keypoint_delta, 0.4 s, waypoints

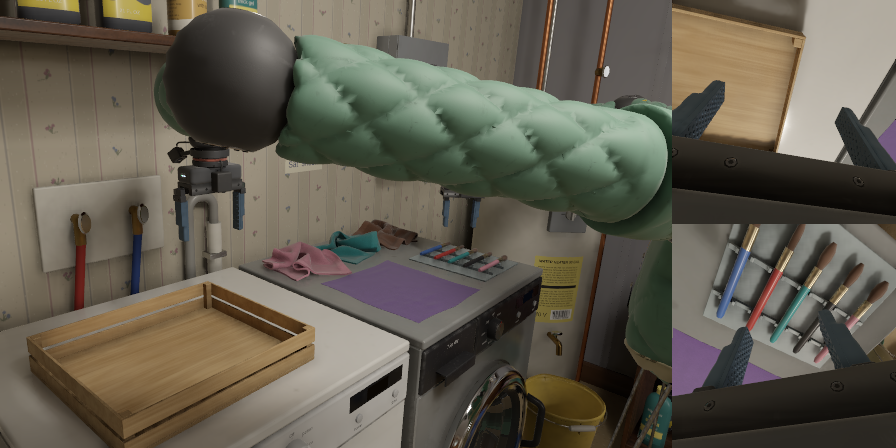R 351 337 1328, 1 100 0, 100 -1 2, 66. L -226 263 920, 0 100 0, 67 0 74, 110. Base. Camera 449, 1 26 97, 100 -4 0

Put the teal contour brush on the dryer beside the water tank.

R506521495515500522484501479 L500500500 B500500500
